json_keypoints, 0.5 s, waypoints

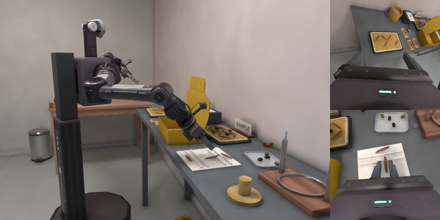R 232 -799 62, 62 -30 -73, -44 -90 0, 21. L 469 225 233, 42 -66 -62, -65 -70 31, 110. Base. Camera -441 -1415 394, 58 79 -21, 81 -59 1
{"right": {"points": [158.1, -763.2, 149.7, 241.2, -780.8, 62.4, 223.2, -817.8, 62.4]}, "left": {"points": [418.8, 304.6, 307.3, 426.9, 179.8, 252.7, 511.3, 270.3, 213.0]}, "base": [0.0, 0.0, 0.000]}

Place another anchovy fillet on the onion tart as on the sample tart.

{"right": {"points": [167.4, -773.4, 118.2, 252.2, -785.6, 31.7, 236.6, -823.7, 31.6]}, "left": {"points": [419.0, 304.5, 307.1, 427.1, 179.7, 252.6, 511.5, 270.1, 212.9]}, "base": [-0.1, 0.0, 0.000]}
